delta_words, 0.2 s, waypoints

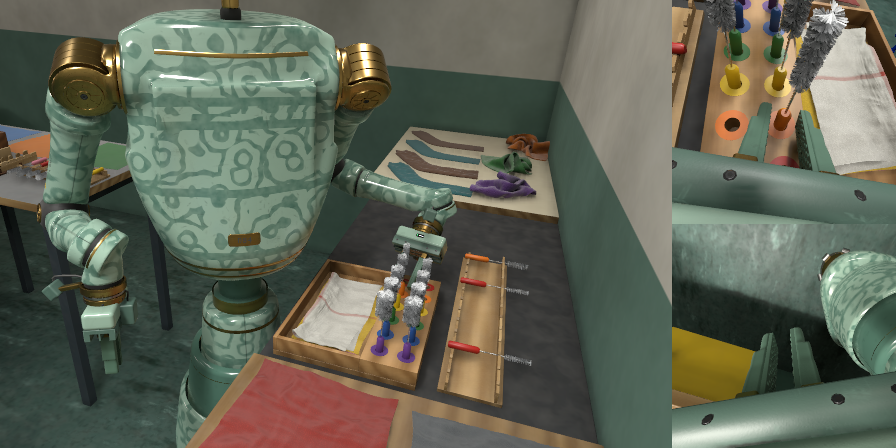R -352 600 671, 2 99 -13, -18 13 97, 15. L 175 576 930, -40 59 -70, -86 0 50, 26. Base. Camera 646, 2 43 90, 100 -5 0

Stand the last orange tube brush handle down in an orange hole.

R right 0 L right 7 up 11 away 12 B500500500
